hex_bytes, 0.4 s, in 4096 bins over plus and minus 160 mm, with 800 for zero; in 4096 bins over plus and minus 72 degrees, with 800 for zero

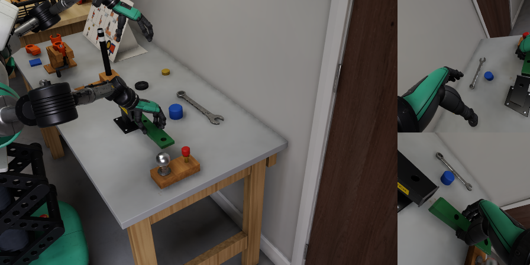R -204 853 1151, 6 99 -11, 80 2 60, 26, tips 16 25 124, 22 66 126, 4 66 125, -12 65 122, -27 72 109. L -267 645 1430, 0 100 0, -100 0 4, 96, tips 15 12 123, 21 -106 124, 4 -106 125, -13 -107 122, -28 -104 102. Base. Camera 946, -3 61 79, 100 4 0

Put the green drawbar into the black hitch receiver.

84A8087E78017EF825E38800800800800800800800800800800800800800800800800800800800800800000800800800800800800800800800800800800800800800800800800
